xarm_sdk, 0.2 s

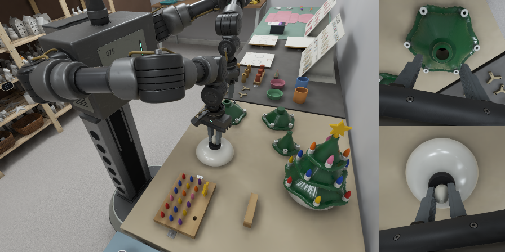R 458 32 893, 0 0 -100, -99 14 0, 20. L 397 291 946, 0 0 -100, -70 71 0, 63. Base. Camera 723 -514 1460, -44 64 -63, 86 51 -8
right.set_servo_cartesian([458.1, 32.3, 892.7, -179.8, 0.0, -98.0])
right.set_gripper_position(156)
left.set_servo_cartesian([397.3, 291.3, 946.2, 179.9, -0.1, -135.3])
left.set_gripper_position(484)
base.move(0.0, 0.0, 0.0)

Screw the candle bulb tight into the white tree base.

right.set_servo_cartesian([457.3, 31.9, 889.7, -180.5, 0.0, -111.0])
right.set_gripper_position(2)
left.set_servo_cartesian([397.7, 291.2, 946.1, 179.9, -0.1, -135.3])
base.move(0.1, 0.0, 0.0)
